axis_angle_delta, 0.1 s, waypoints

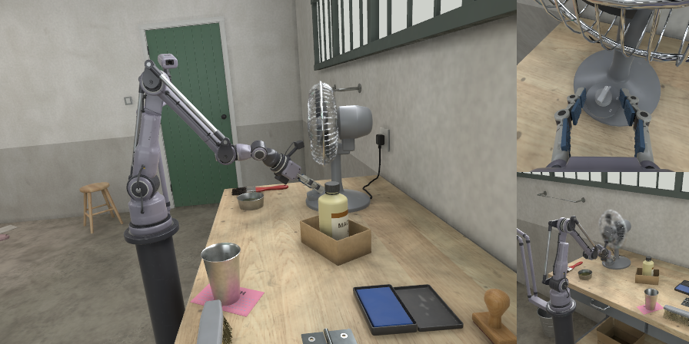R 535 80 962, 73 27 -63, 34 -94 -1, 59. Camera 377 -974 1297, -2 97 -25, 100 0 -9

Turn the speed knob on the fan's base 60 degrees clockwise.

position: 0.2 0.0 -0.1; gripper: 2.0
